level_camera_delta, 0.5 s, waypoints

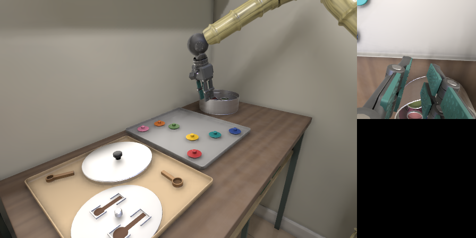R 126 276 915, 21 97 13, -54 0 84, 25. Base. Camera 408, -1 40 92, 100 1 0

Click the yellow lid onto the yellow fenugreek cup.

R427569327491554525500 B500500500
